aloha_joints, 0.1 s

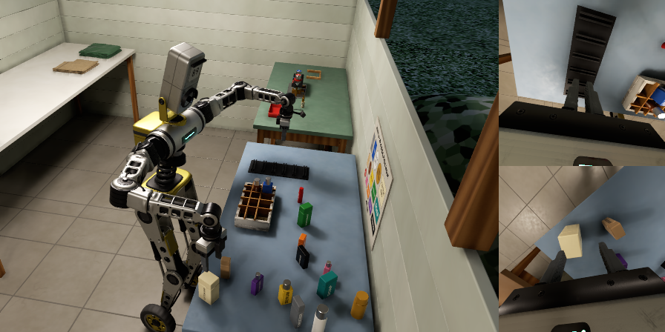R joints 114 69 -121 89 -81 81 -153, 450 -425 154, 1 0 -100, 16 99 1, 62. L joints 110 82 -103 97 -86 96 29, 389 460 196, 0 0 -100, 25 -97 0, 13. Torso joints 463. Base. Camera 924 -1293 1189, -32 78 -54, 91 41 5
[1.922, 1.438, -1.804, 1.699, -1.507, 1.678, 0.513, 0.12, 1.996, 1.196, -2.109, 1.555, -1.417, 1.420, -2.673, 0.57, 0.463, 0.000, 0.000, 0.000]

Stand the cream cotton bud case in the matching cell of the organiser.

[1.922, 1.438, -1.804, 1.698, -1.507, 1.678, 0.512, 0.12, 1.966, 1.203, -2.110, 1.479, -1.414, 1.414, -2.706, 0.57, 0.463, 0.000, 0.000, 0.000]
